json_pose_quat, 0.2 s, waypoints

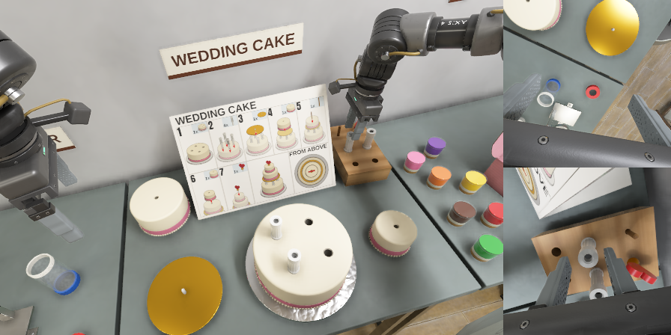R 599 -391 139, 5 9 -99, 92 -40 0, 42. L 567 280 354, 0 0 -100, -100 7 0, 110. Base. Camera 189 139 704, 60 -29 -75, -51 -86 -8
{"right": {"position": [0.599, -0.391, 0.139], "rotation": [0.026, -0.834, -0.549, -0.045], "gripper": 0.042}, "left": {"position": [0.567, 0.280, 0.354], "rotation": [0.001, 0.683, -0.730, -0.001], "gripper": 0.110}, "base": [0.000, 0.000, 0.000]}

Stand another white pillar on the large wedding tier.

{"right": {"position": [0.599, -0.391, 0.115], "rotation": [0.030, -0.835, -0.548, -0.049]}, "left": {"position": [0.568, 0.280, 0.353], "rotation": [0.001, 0.685, -0.729, -0.001]}}
